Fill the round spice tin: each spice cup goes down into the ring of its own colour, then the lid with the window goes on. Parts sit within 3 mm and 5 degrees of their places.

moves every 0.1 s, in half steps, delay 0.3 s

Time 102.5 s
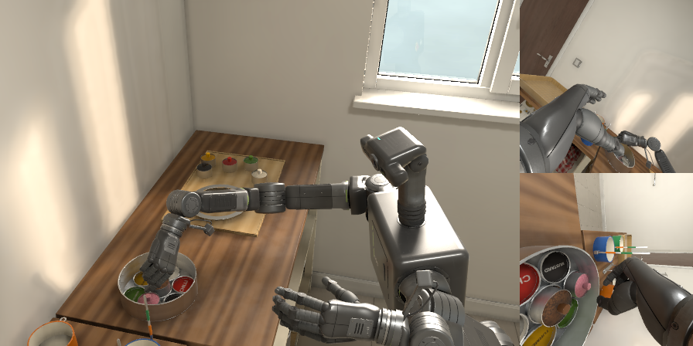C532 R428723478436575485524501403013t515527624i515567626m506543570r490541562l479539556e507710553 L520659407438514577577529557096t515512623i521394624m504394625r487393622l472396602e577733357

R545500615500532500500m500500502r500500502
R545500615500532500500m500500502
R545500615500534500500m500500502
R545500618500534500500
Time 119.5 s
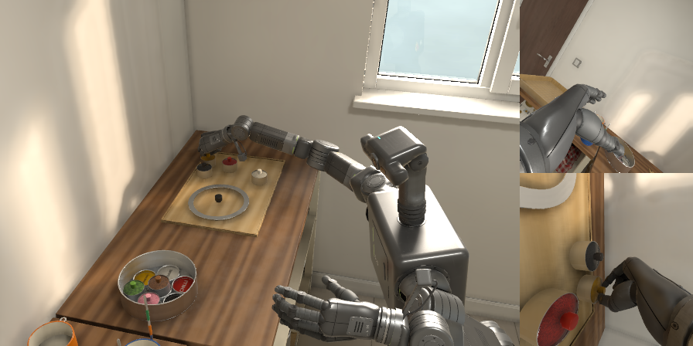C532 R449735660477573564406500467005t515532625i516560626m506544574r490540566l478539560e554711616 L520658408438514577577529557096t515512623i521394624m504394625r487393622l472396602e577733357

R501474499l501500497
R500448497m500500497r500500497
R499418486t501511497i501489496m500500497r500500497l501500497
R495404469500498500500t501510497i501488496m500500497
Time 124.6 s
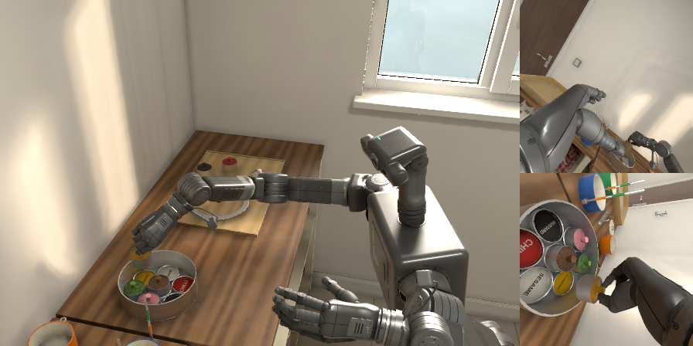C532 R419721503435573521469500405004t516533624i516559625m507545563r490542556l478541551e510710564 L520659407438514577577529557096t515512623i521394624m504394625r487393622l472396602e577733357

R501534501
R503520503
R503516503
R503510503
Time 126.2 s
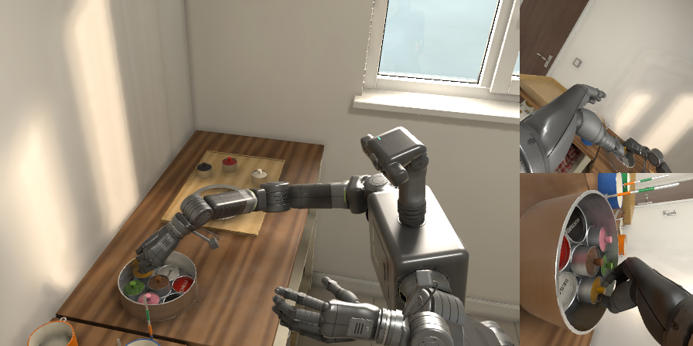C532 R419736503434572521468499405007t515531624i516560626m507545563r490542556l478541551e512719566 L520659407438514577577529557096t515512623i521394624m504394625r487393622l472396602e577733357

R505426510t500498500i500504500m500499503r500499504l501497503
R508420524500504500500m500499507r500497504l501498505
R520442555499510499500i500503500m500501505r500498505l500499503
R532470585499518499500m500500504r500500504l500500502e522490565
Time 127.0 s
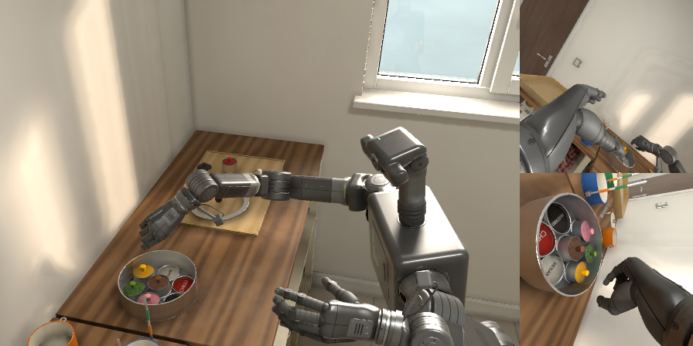C532 R423720515437573526461499408013t515527624i516567626m507544570r490540563l478539556e513713572 L520659407438514577577529557096t515512623i521394624m504394625r487393622l472396602e577733357

R541500614499524499500m499500502
R542500612500524497500
R542498612500522497500m500500502l500500501
R541498614500522497500m500500501
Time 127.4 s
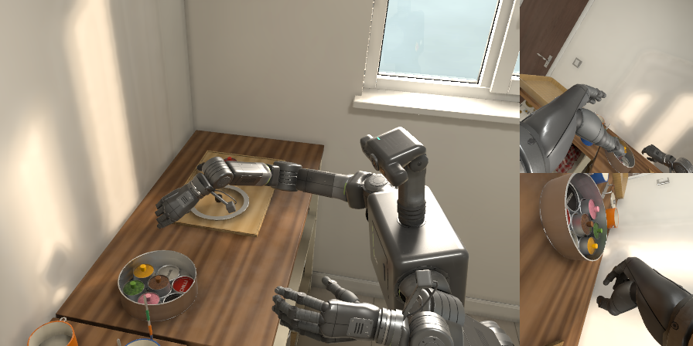C532 R430720534441573534449498414013t515527624i516567626m507544572r490540565l479539558e521714587 L520658407438514577577529557096t515512623i521394624m504394625r487393622l472396602e577733357

R541500614499522499500
R539500612499524499500e563486556
R541500614500524500500
R541498614501522499500
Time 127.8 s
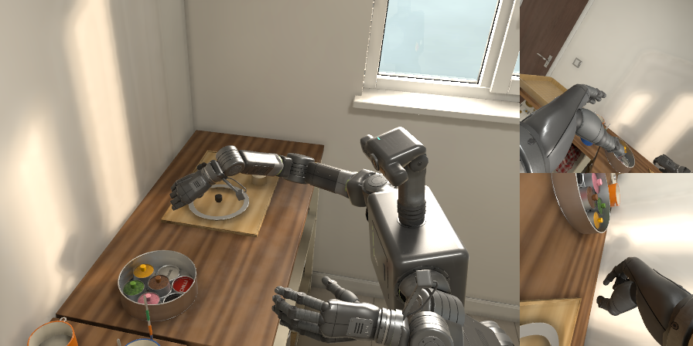C532 R438720559448574543436499424013t515527624i516567626m506544574r490541566l479539559e532714600 L520658407438514577577529557096t515512623i521394624m504394625r487393622l472396602e577733357

R542498612500522497500
R540498611499522499500
R541498614499524499500
R541498614500524500500
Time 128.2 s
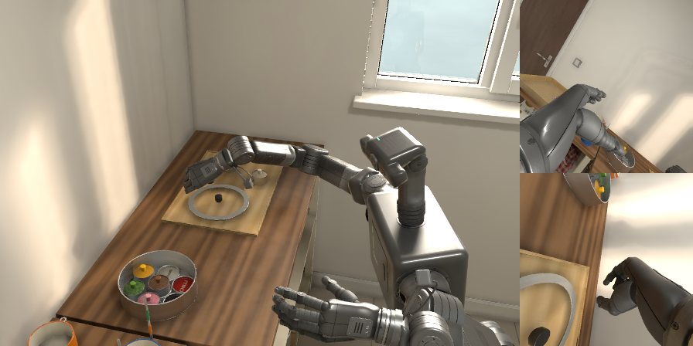C532 R446721581455574550425499434013t515527624i516567626m506544574r490541566l479539560e545712610 L520658407438514577577529557096t515512623i521394624m504394625r487393622l472396602e577733357

R540498611499522499500
R540500611500522497500
R540498611499522499500
R541500614501522499500
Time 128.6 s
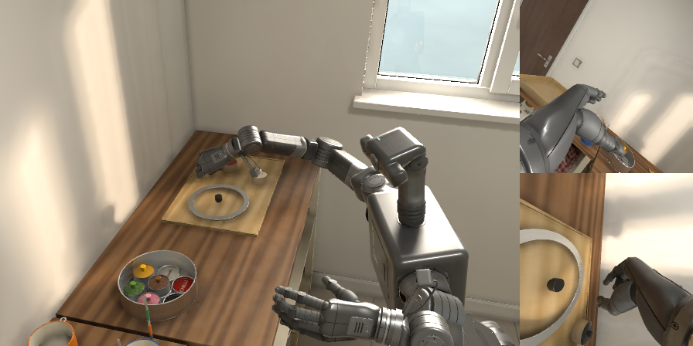C532 R454721603464575555415499447013t515527624i516567626m506544574r490541566l479539560e557709617 L520658407438514577577529557096t515512623i521394624m504394625r487393622l472396602e577733357

R539502612500522500500
R539508610500520500500
R537518608500518500500
R537526603500516497500
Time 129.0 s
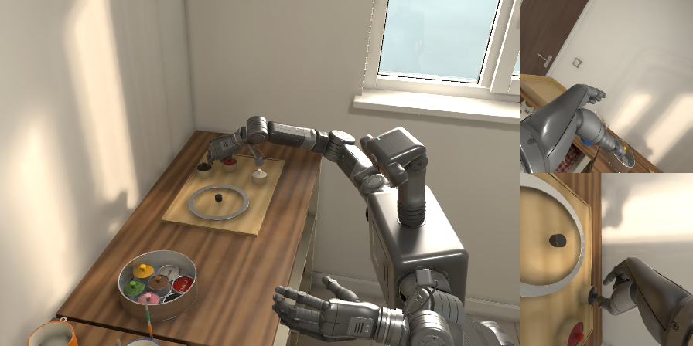C532 R462721625473576559409500459013t515527624i516567626m506544574r490541566l479539560e568705621 L520658408438514577577529557096t515512623i521394624m504394625r487393622l472396602e577733357

R530530580
R520526553500504500500
R510516525
hold
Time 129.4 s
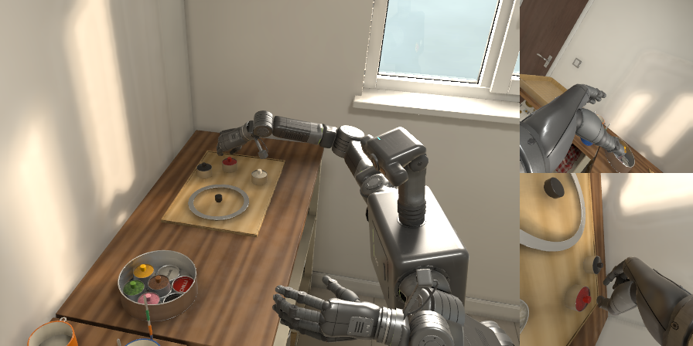C532 R469726646481576562404500471013t515527624i516567626m506544574r490541566l479539560e576701623 L520658408438514577577529557096t515512623i521394624m504394625r487393622l472396602e577733357

hold
R500498497
hold
hold
hold
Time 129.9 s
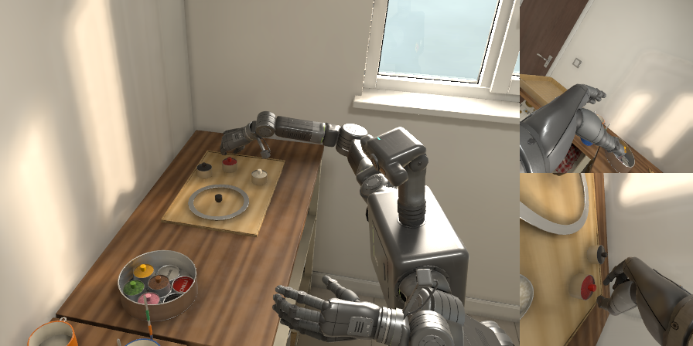C532 R471729651481576562404500471013t515527624i516567626m506544574r490541566l479539560e579700623 L520658408438514577577529557096t515512623i521394624m504394625r487393622l472396602e577733356

R498500496
R498500493
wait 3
R497510503
R496522507t500502500i500496500
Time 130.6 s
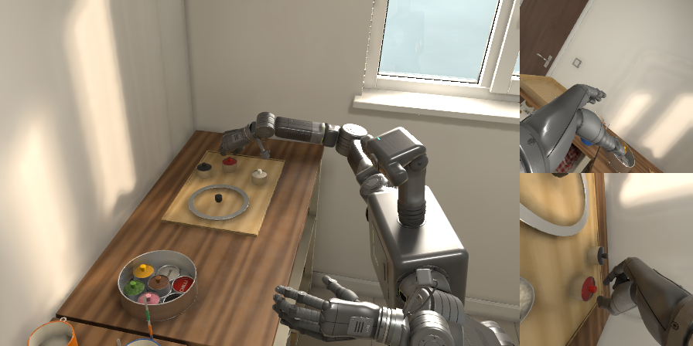C532 R471729650481576562404500471013t515527624i516567626m506544574r490541566l479539560e579700623 L520658408438514577577529557096t515512623i521394624m504394625r487393622l472396602e577733356

R496530504t500505500i500494500
R499526501i500494500
R500514500t500504500i500493500
R501504501501500501500t500504500i501494500
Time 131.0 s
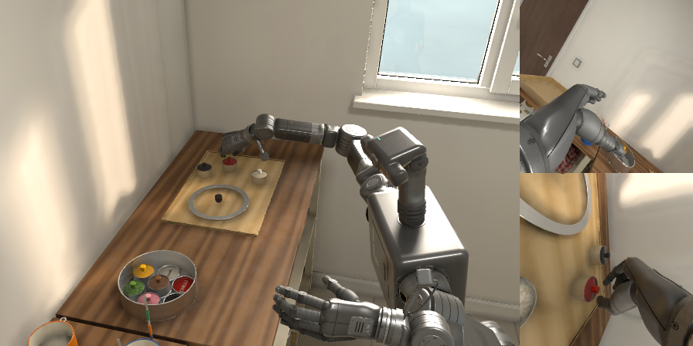C532 R470732651482576562404500471012t515528624i516565626m506544574r490541566l479539560e579700623 L520658408438514577577529557096t515512623i521394624m504394625r487393622l472396602e577733356

Rt500504500i501493500
R501498499t500503499i501495498
Rt501508497i501491496m500500498r500500498l500500498
R500494497t501512496i502488495m500500497r500500497l501500497
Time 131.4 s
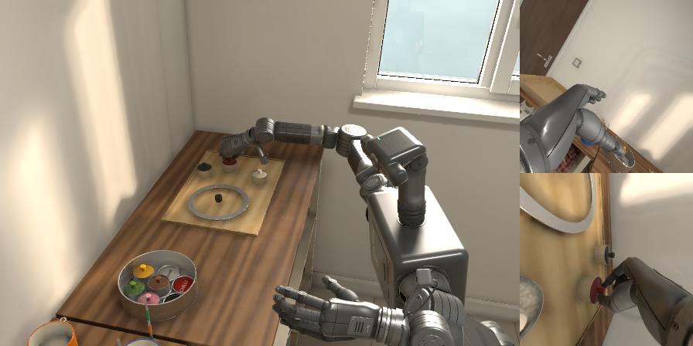C532 R470735652481576562404500471005t515532625i516559626m506544574r490541566l479539560e579701623 L520658408438514577577529557096t515512623i521394624m504394625r487393622l472396602e577733356

R500474497i501490496m500500497
R500450497i502489496m500500497r500500497l501501497
R498422487m500500497r500500497
R497408470500498500500t501512497m500500497l500500498
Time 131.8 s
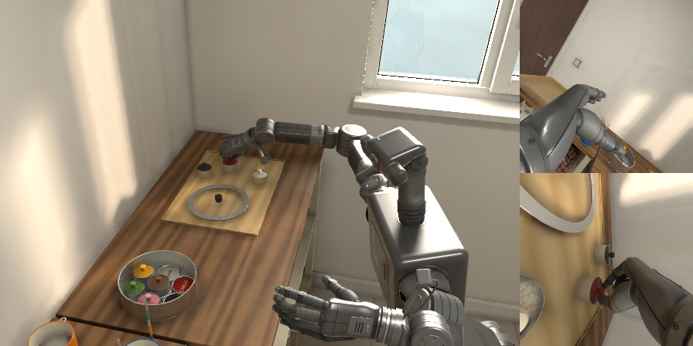C532 R470734651481576562404500471004t515532624i516557625m506544572r490541563l479539557e579700623 L520658408438514577577529557096t515512623i521394624m504394625r487393622l472396602e577733356

R492420440500486500500m500500497r500500497l500500498
R489446413501474499500
R487474392501468499500m500500497r499501497l500501498
R485490385500470500500
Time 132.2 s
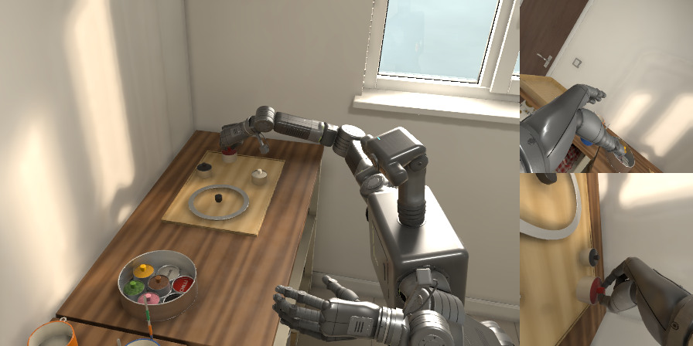C532 R470720648480576562405499470004t515532624i516557625m506544569r491540560l479540555e577701623 L520658408438514577577529557096t515512623i521394624m504394625r487393622l472396602e577733356

R485498382500470500500e487502499
R485498385500470500500t502512496m500500497r500501498l500501499e481502497
R485496382500470500500
R485498382497470500500
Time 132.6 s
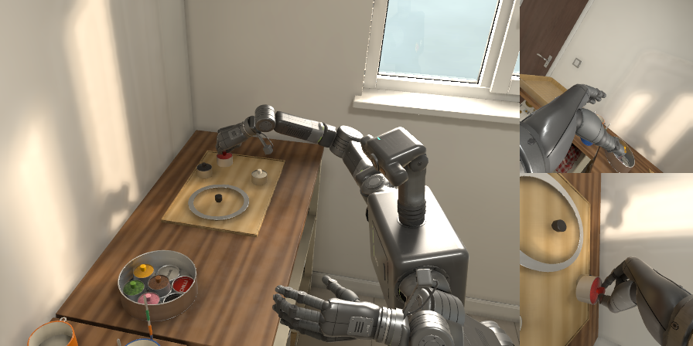C532 R467716627469576557412500452004t515532624i516557625m506544566r490541558l479540552e575702623 L520658408438514577577529557096t515512623i521394624m504394625r487393622l472396602e577733356

R483500383497470500500
R485498385500470500500
R483498383500468500500
R483496386500470500500
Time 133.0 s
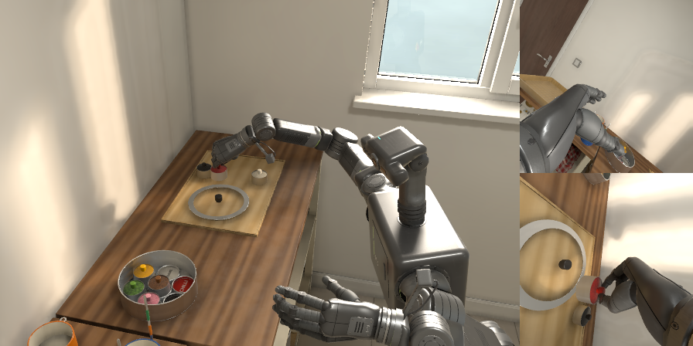C532 R463715605458576550424500435004t515532624i516557625m506544563r490542556l478541552e570703622 L520658408438514577577529557096t515512623i521394624m504394625r487393622l472396602e577733357

R485498385500470500500
R485498385500470500500
R485500385499470499500
R483498383497470500500e436512467
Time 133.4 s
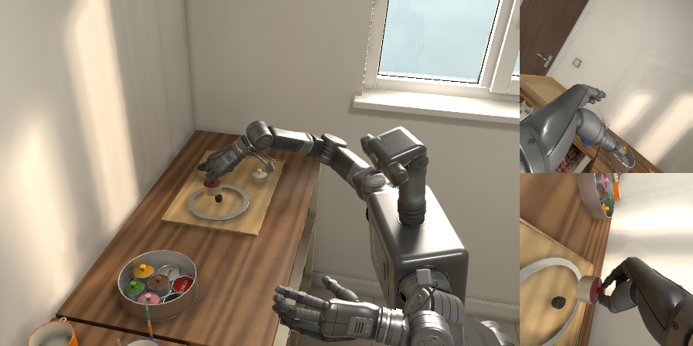C532 R460715582449576540438500421004t515532624i516557625m506544563r490542556l478541551e560707619 L520658407438514577577529557096t515512623i521394624m504394625r487393622l472396602e577733357

R483498386499470501500
R485496388500470500500
R485496388500470500500
R485498385500468500500
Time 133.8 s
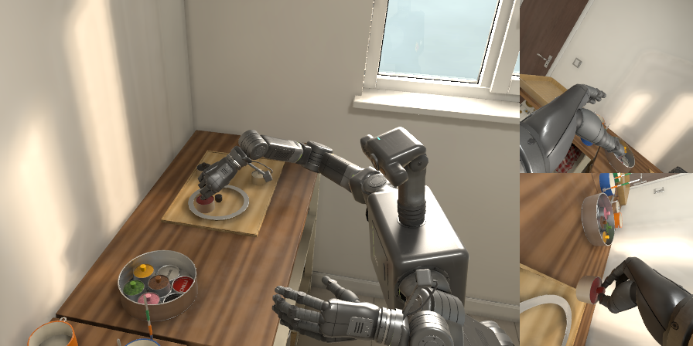C532 R456716559442576529455500411004t515532624i516557625m506544563r490542556l478541551e548711613 L520659407438514577577529557096t515512623i521394624m504394625r487393622l472396602e577733357

R483498386499468501500
R483496386499470501500
R483498386499472501500
R483500386500472500500
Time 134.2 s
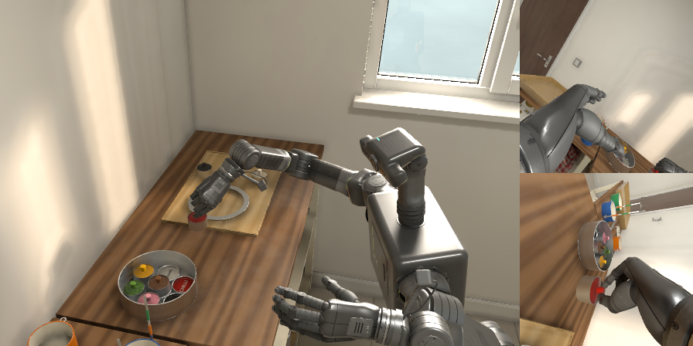C532 R453715536437576517475500403004t515532624i516557625m506544563r490542556l478541551e535713603 L520658407438514577577529557096t515512623i521394624m504394625r487393622l472396602e577733356

R485504390500476500500
R487510395500480500500e456498432
R489512413499488501500
R492508440
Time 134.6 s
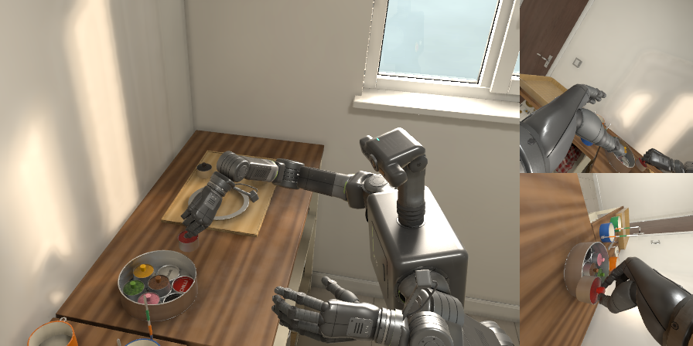C532 R449716514435576504493500400004t515532624i516557625m506544563r490542556l478541551e523714590 L520659407438514577577529557096t515512623i521394624m504394625r487393622l472396602e577733356

R497506470
Rt503512497i501490497m500501500r500501499l500501499
hold
hold
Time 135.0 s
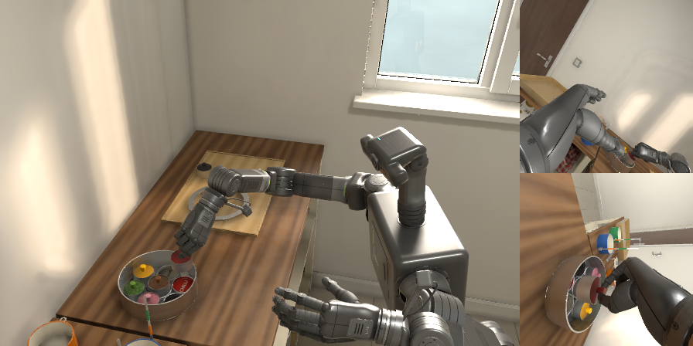C532 R447718498435576500501500400004t515532624i516558625m506544563r490542556l478541551e516714579 L520659407438514577577529557096t515512623i521394624m504394625r487393622l472396602e577733357

hold
hold
R503498503
R503498505t500510497i502488496
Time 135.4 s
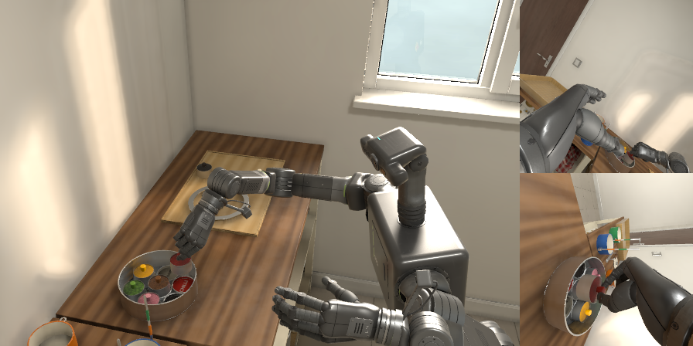C532 R447718497435576500500500400004t517533624i516559626m506545563r490543555l478542551e516714578 L520659407438514577577529557096t515512623i521394624m504394625r487393622l472396602e577733357

R505496507
hold
hold
hold
R501520499504500501500
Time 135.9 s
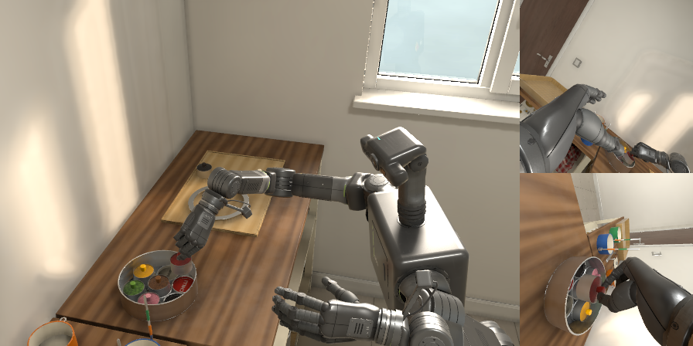C532 R447718497435576500500500400004t517533624i516559626m506545563r490543555l478542551e516714578 L520659407438514577577529557096t515512623i521394624m504394625r487393622l472396602e577733357

R501542496506500502500
R501564496
R503564500
R503554503
